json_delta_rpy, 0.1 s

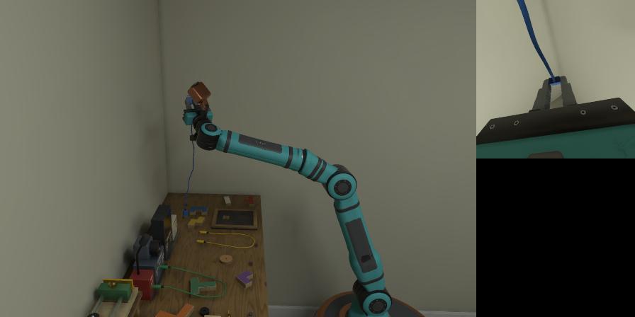R 882 -165 1477, 40 -80 44, 90 45 0, 20. Camera 694 1312 1731, -1 -95 -32, -100 1 2

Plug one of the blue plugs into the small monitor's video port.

{"arm": {"position": {"x": -2.5, "y": 22.4, "z": 0.3}, "rotation": {"roll": -0.1, "pitch": -0.1, "yaw": -2.0}, "grip": 0.00}}
